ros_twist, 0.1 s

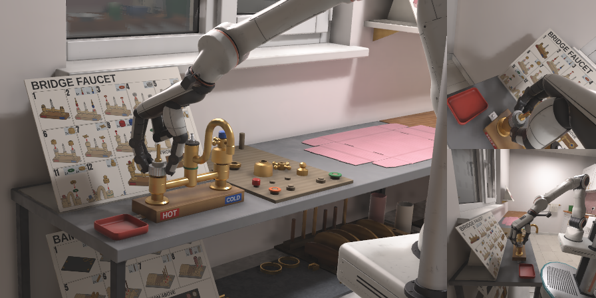R 512 433 111, 0 0 -100, 77 63 0, 30, tips 21 39 176, 34 91 178, 9 89 178, -14 58 81, -31 59 73. Base. Camera -927 921 559, 88 -39 -26, -39 -92 4

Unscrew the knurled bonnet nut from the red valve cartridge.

twist: {linear: {x: 0.000, y: 0.000, z: 0.000}, angular: {x: 0.01, y: -0.02, z: 0.69}}
gripper: {position: 0.016}
thumb: {thumb_x: 0.000, thumb_y: 0.000, thumb_z: 0.000}
index: {index_x: 0.000, index_y: 0.000, index_z: 0.000}
middle: {middle_x: 0.000, middle_y: 0.000, middle_z: 0.000}
ring: {ring_x: 0.000, ring_y: 0.000, ring_z: 0.000}
little: {little_x: 0.000, little_y: 0.000, little_z: 0.000}
cmd_vel: {linear: {x: 0.000, y: 0.000}, angular: {z: 0.00}}
